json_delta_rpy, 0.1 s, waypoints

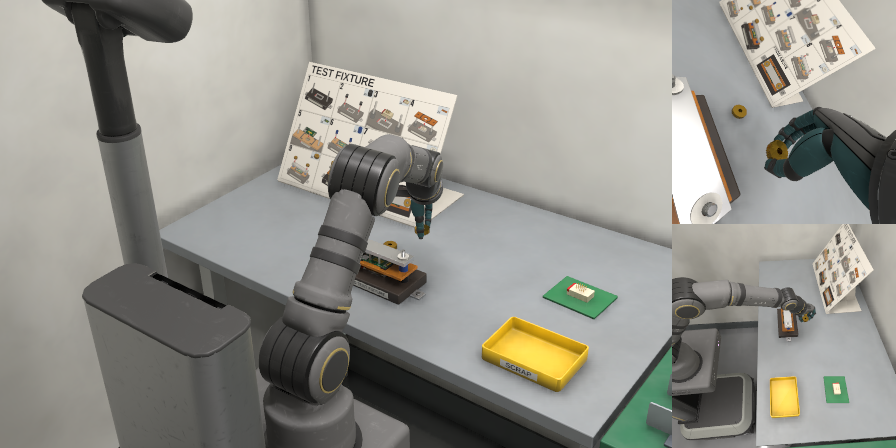R 594 156 100, -1 0 -100, 91 42 -1, 22, tips 13 20 104, 20 54 105, 5 54 105. Base. Camera -611 -636 952, 66 56 -50, 62 -78 -5

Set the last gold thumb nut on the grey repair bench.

{"arm": {"position": {"x": 27.7, "y": 0.5, "z": -73.8}, "rotation": {"roll": 0.2, "pitch": -0.5, "yaw": -1.9}, "grip": 0.09, "thumb": {"thumb_x": 1.0, "thumb_y": 19.0, "thumb_z": -5.0}, "index": {"index_x": -1.1, "index_y": -9.2, "index_z": -2.9}, "middle": {"middle_x": 0.0, "middle_y": -8.0, "middle_z": -3.0}}, "base": {"forward": 0.6, "left": 0.9, "turn_left": 0.1}}
